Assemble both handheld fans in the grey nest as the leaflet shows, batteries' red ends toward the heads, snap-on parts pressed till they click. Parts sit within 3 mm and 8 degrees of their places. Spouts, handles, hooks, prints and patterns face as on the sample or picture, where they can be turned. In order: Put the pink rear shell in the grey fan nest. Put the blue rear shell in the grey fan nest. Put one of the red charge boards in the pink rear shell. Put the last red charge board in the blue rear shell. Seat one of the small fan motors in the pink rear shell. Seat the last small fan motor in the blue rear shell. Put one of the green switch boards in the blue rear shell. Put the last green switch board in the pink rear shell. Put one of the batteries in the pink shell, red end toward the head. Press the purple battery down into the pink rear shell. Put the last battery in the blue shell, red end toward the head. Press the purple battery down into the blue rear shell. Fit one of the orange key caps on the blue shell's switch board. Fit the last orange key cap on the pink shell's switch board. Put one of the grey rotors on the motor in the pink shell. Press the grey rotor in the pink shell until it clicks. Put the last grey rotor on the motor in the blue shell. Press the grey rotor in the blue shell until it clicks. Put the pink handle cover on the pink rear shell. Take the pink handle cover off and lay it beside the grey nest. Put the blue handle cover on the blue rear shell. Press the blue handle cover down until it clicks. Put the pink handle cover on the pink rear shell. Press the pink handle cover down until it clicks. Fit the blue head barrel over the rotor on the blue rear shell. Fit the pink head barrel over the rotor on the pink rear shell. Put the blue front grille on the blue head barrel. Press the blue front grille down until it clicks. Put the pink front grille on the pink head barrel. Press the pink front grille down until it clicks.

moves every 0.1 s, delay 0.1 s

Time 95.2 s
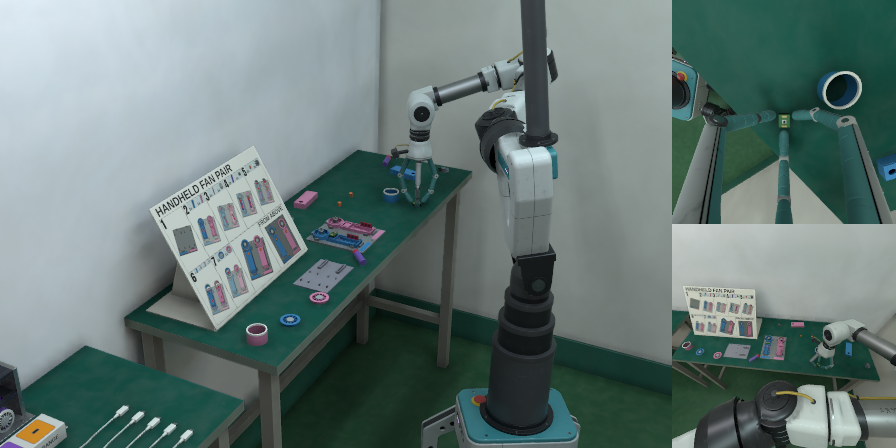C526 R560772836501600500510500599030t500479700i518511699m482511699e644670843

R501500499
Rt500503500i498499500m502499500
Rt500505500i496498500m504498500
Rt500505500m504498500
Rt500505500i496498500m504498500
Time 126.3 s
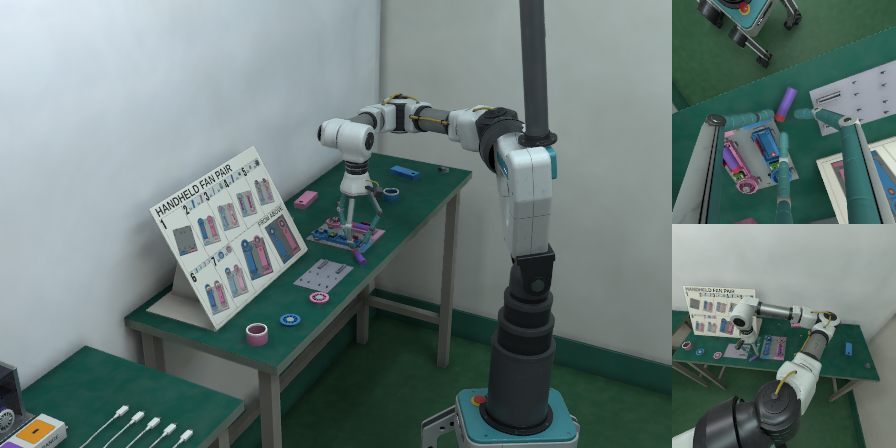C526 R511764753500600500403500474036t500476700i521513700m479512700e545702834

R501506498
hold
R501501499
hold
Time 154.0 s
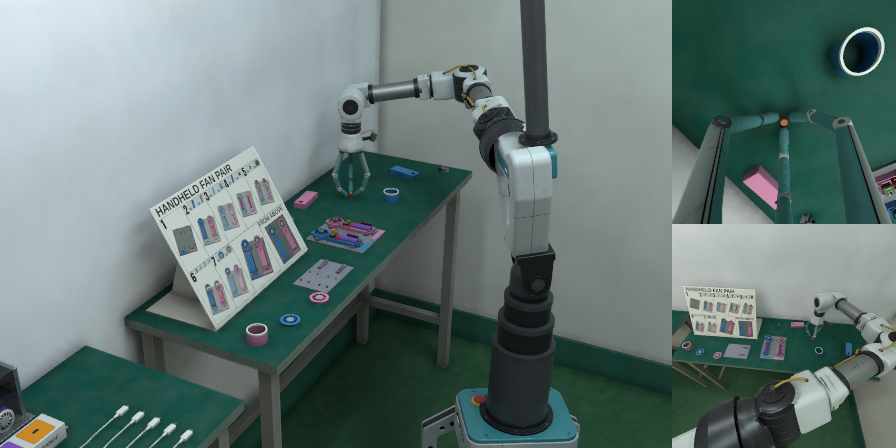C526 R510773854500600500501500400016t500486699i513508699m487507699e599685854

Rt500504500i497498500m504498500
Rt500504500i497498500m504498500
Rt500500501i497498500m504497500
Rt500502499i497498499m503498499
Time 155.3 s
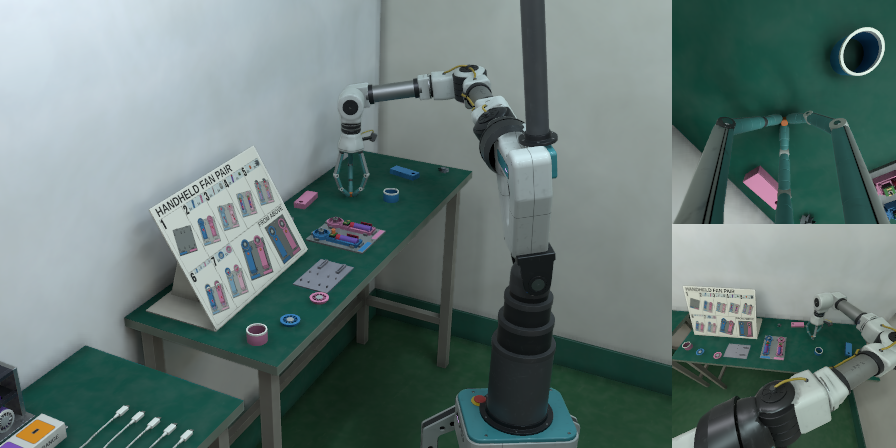C526 R510773854500600500501500400007t500491698i509505699m492505699e599685854

R500492494
R500493488
R499493475
R499492461
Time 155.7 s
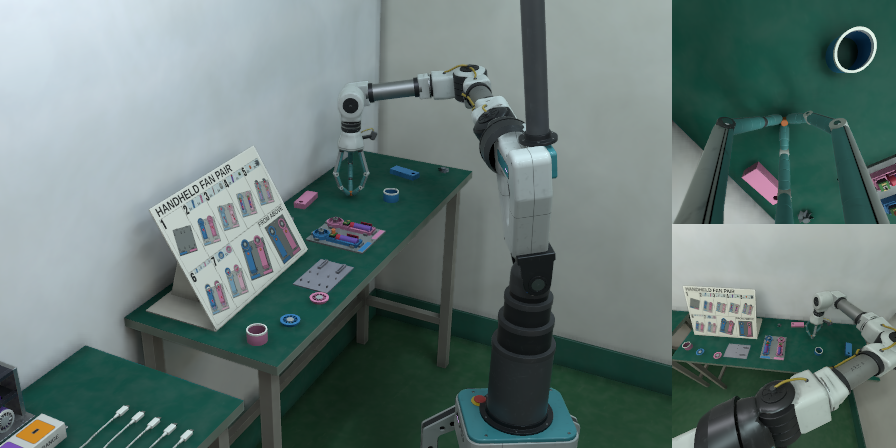C526 R510771851500600500501500400007t500491698i509505699m492505699e599685854

R498490448
R497488440
R497487435
R497487433
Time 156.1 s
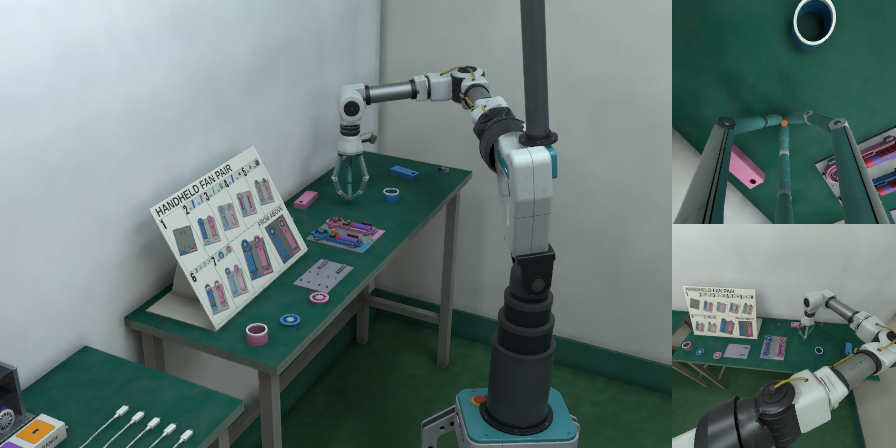C526 R509768834500600500501500400007t500491698i509505699m492505699e595687854

R497486432
R497487432
R497487435e467513494
R498489439
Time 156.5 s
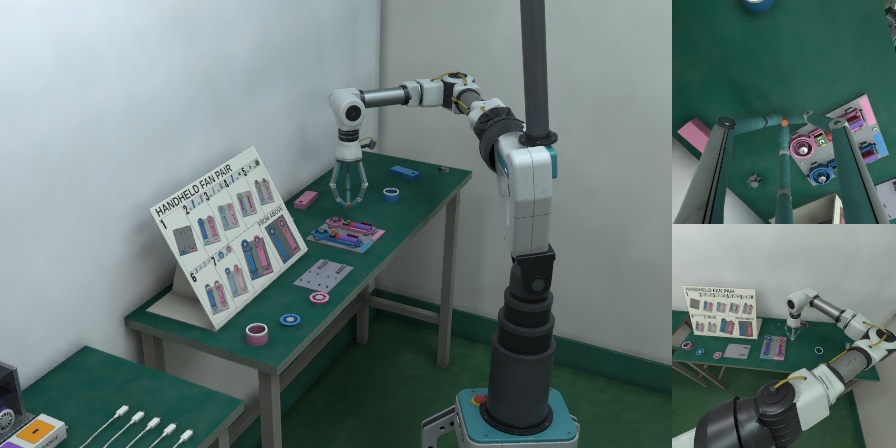C526 R507764812500600500501500400007t500491698i509505699m492505699e586692853

R498491449
R499495461
R500500475
R500504487
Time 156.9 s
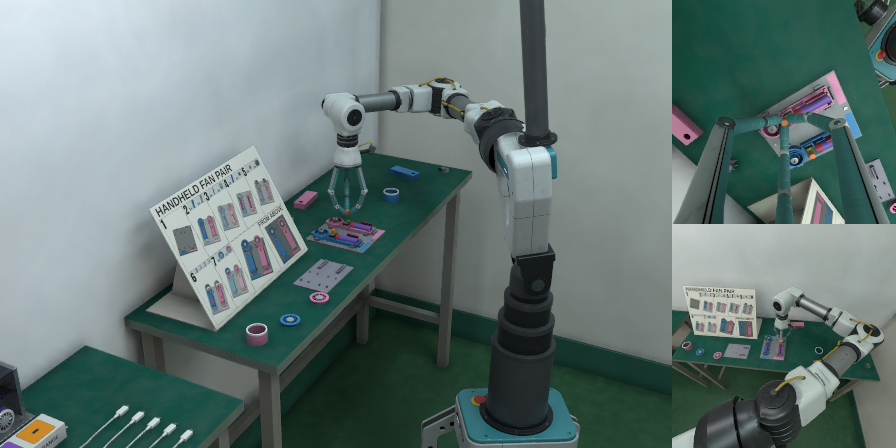C526 R506762798500600500501500400007t500491698i509505699m492505699e577695851

R501505494
hold
R501502498
hold
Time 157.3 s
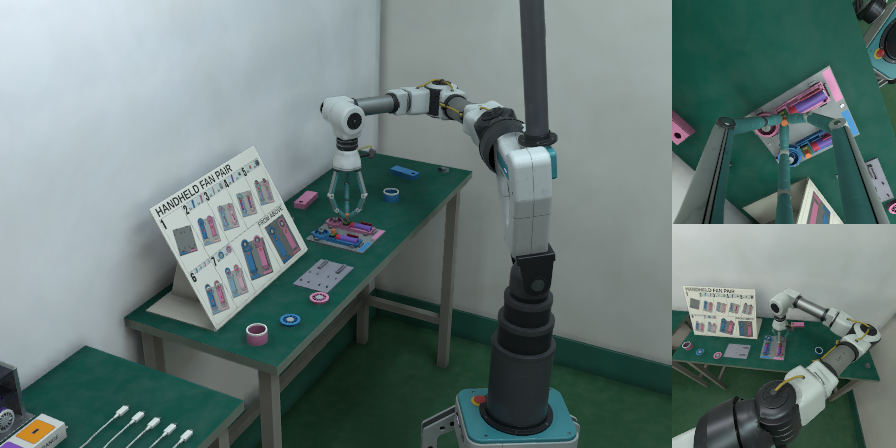C526 R506764797500600500501500400007t500491698i509505699m492505699e577695850

R501500499
hold
Rt500508498i488492495m512491494
hold
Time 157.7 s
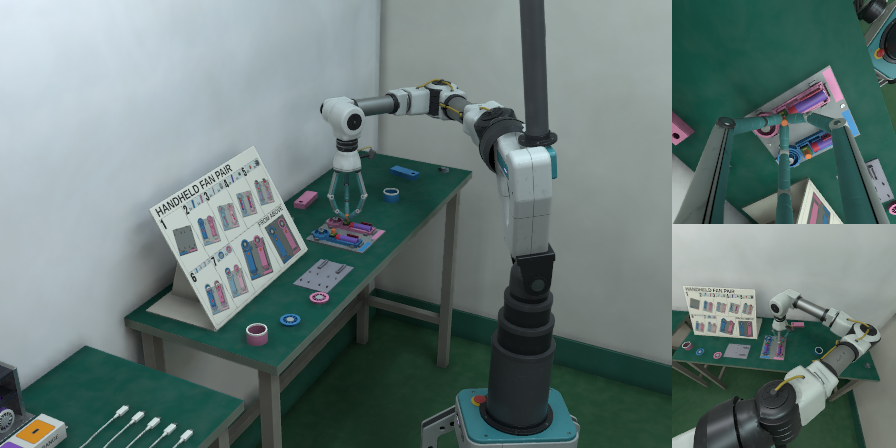C526 R506764797500600500501500400007t500490699i509505699m492505699e577696850

hold
R501499500498500501500
R502500501497500501500
R502501501497500501500
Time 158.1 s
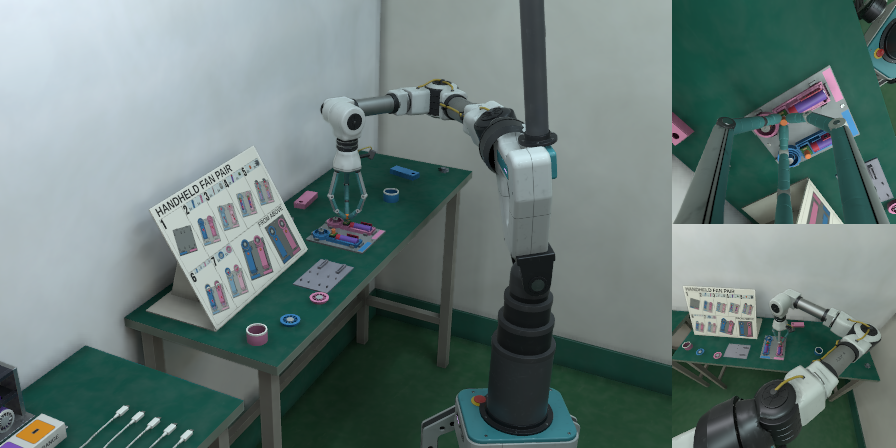C526 R506765797500600498501498400007t500489699i509504699m492504699e578695851

R501502500498500501500
R501504499
R501506499
R501506499
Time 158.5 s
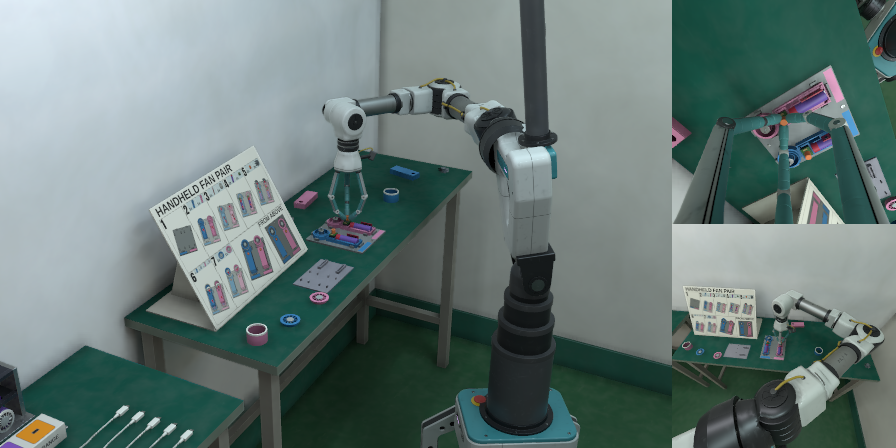C526 R506766797499600496501496400007t500489699i509504699m492504699e579695851

R501505499
hold
Rt500510496i488494495m511492495
hold
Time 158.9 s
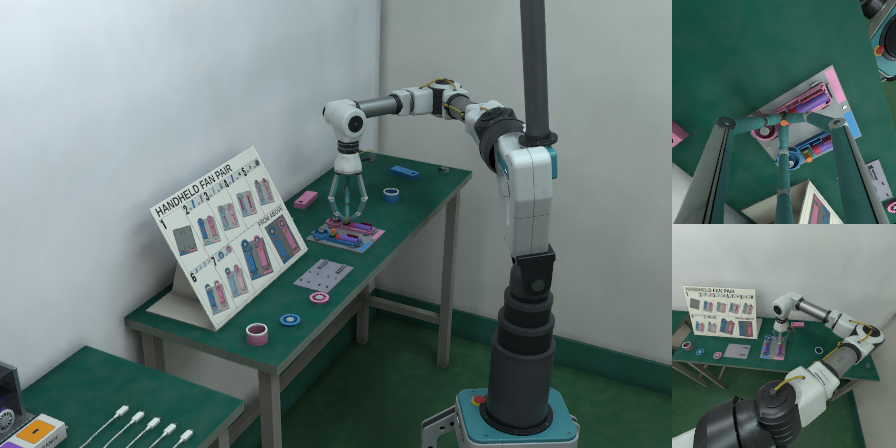C526 R506767797499600496501496400006t500490699i509504698m492504698e579695851

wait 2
R501500499t500505499i494496498m506496498
R501499499t500500501i500500501m501500500
R501498499t500499500i501500500m499500500
R501498499t500499500i501501500m499501500
R501494499t500499499
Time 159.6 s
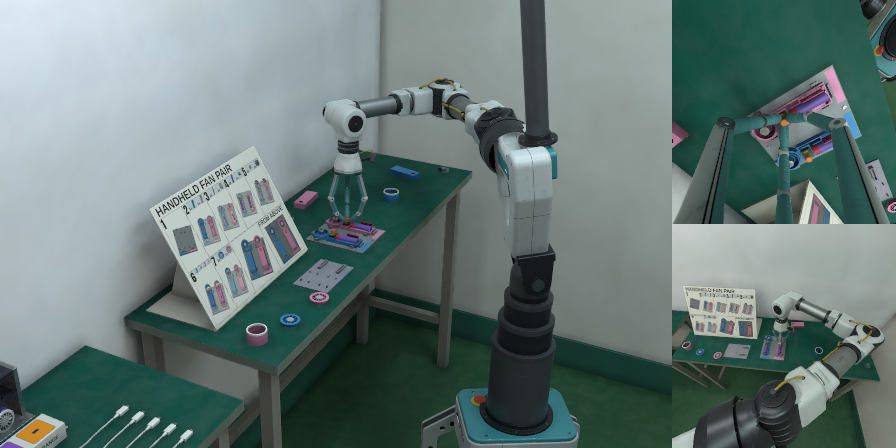C526 R506767797499600496501496400010t500488699i510505699m491505699e579695851

R501488499
R503482501
R506479505t500498500i502501500m498501500
R513483515t500491501i508504500m491505500
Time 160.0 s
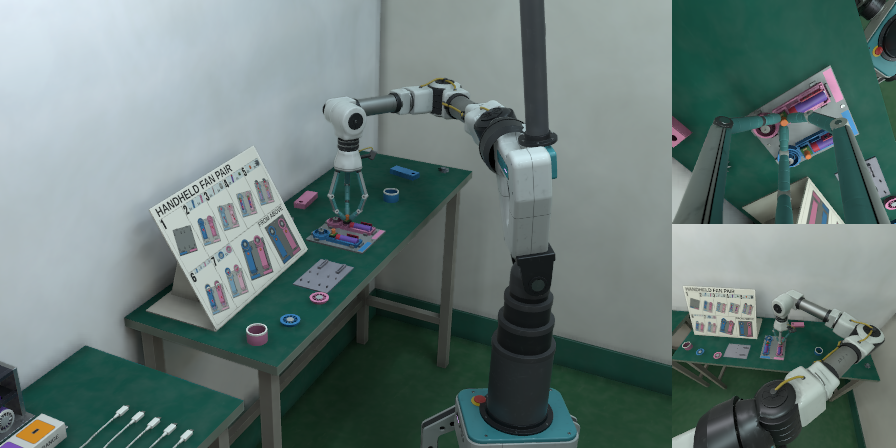C526 R506763797499600496501496400011t500487698i511506699m490506699e580694851

R521489525t500485501i513507500m487508500
R529496537t500487501i512507501m488507501
R536499545501500500500
R540501550i503502500
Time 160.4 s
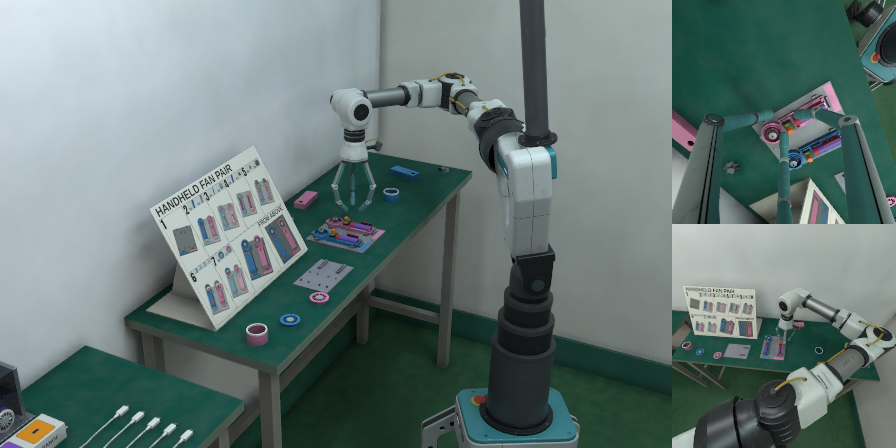C526 R513760806499600496501496400042t500472699i524513700m477514700e593688854

R542500552e563471500
R542501553
R542500553
R542501554
